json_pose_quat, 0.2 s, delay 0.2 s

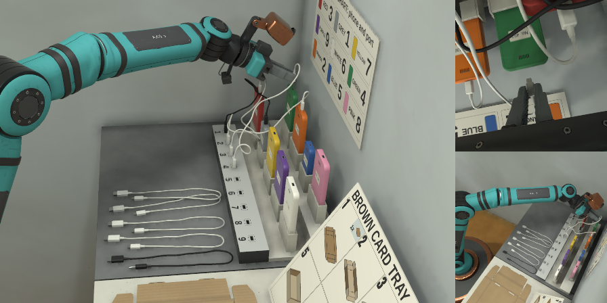R 1032 5 238, 73 -51 -45, 57 82 0, 11. Base. Camera -73 -940 976, 57 60 -56, 74 -67 3
{"arm": {"position": [1.032, 0.005, 0.238], "rotation": [0.500, 0.252, 0.814, -0.155], "gripper": 0.011}, "base": [0.000, 0.000, 0.000]}

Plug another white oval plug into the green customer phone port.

{"arm": {"position": [1.032, 0.005, 0.232], "rotation": [0.499, 0.252, 0.814, -0.155], "gripper": 0.000}}
